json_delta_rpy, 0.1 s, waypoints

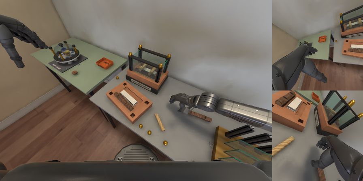R 376 -263 90, 0 0 -100, 89 45 0, 57, tips 15 11 124, 21 83 125, 4 83 125, -13 84 122, -28 85 109. L 370 358 473, 0 0 -100, -100 0 0, 96, tips 15 12 123, 21 -106 124, 4 -106 125, -13 -107 122, -28 -104 102. Base. Head 0 51. Camera 68 0 650, 62 0 -78, 0 -100 0

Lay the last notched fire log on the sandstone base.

{"right": {"position": {"x": -7.0, "y": -78.2, "z": -7.8}, "rotation": {"roll": -0.5, "pitch": 0.1, "yaw": -22.2}, "grip": 0.60, "thumb": {"thumb_x": 0.1, "thumb_y": -0.5, "thumb_z": 0.0}, "index": {"index_x": 0.0, "index_y": 0.2, "index_z": 0.0}, "middle": {"middle_x": 0.0, "middle_y": 0.1, "middle_z": 0.0}, "ring": {"ring_x": 0.0, "ring_y": 0.2, "ring_z": 0.0}, "little": {"little_x": 0.2, "little_y": -0.2, "little_z": -0.1}}, "left": {"position": {"x": 0.2, "y": 0.1, "z": -0.1}, "rotation": {"roll": 0.2, "pitch": -0.1, "yaw": 0.0}}, "base": {"forward": 0.0, "left": 0.1, "turn_left": 0.0}, "head": {"pan": 0.1, "tilt": 0.0}}
